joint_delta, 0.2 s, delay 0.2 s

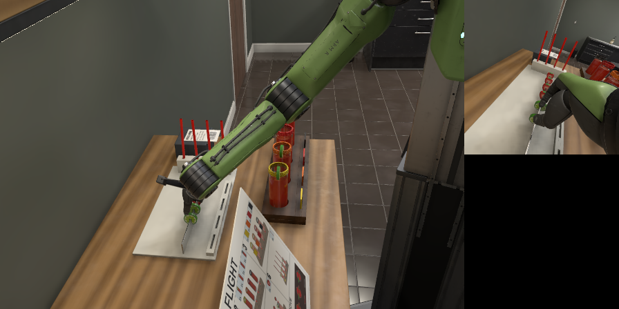R joints 6 35 64 -98 150, 303 -568 928, 8 -30 -95, -92 -39 5, 9, tips 15 29 125, 15 64 125, 6 44 74, -10 40 66. Torso joints 933. Base. Camera 942 28 1644, -69 -48 -55, -54 84 -6

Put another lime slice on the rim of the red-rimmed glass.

R539483405545472499t500500499i500500500m500500499r500500499 B500500500
